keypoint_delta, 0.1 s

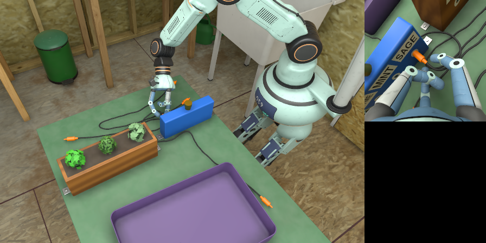R -35 871 769, 4 68 -73, -58 61 54, 31, tips 0 28 102, 18 10 146, -18 11 146. Base. Camera 1723, 3 77 64, 100 -4 0

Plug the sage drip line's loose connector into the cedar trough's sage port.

R498493505502497498497503503t500500501i500500500m499500499 B500500500
